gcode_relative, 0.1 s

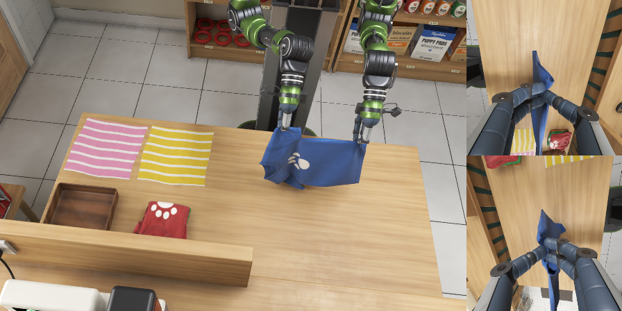R 487 -52 353, 19 0 -98, -98 1 -19, 0, tips 0 -4 141, 12 8 145, -12 7 144. L 484 182 330, 18 0 -98, 98 0 18, 0, tips 0 5 141, 12 -7 144, -12 -6 144. Base. Camera 1281 -150 1356, -56 -3 -83, -11 99 4

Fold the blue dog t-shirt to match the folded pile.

T1 G91 G1 X0.6 Y0.1 Z-0.3
T2 G91 G1 X1.0 Y0.4 Z-0.9 A0.0 B0.0 C0.3 S0.0
